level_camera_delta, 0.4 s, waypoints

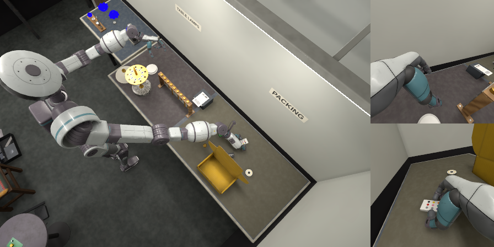R 404 1708 479, 60 77 19, 32 -2 -95, 20, tips 25 29 134, 26 83 135, 9 55 80. L -246 1528 1180, 34 76 -55, -88 5 -48, 60, tips 21 -3 153, 22 -113 155, 9 -54 93. Base. Camera 1711, -2 94 35, 100 2 0

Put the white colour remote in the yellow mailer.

R488461496500500500497t499500499i500496498m500501499 L433521507501480503501t500500500i500499500m500500500
